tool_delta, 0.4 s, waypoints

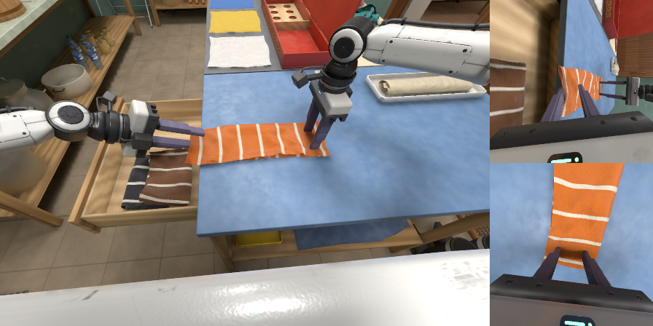R 192 435 387, 0 100 0, -9 0 100, 56. L -133 416 362, 74 57 34, 52 -82 24, 36. Base. Head -5 56. Camera 1250, 0 83 56, 100 0 0

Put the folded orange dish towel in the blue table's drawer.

R499500502500500500501 L499495500500500501492 B500500500
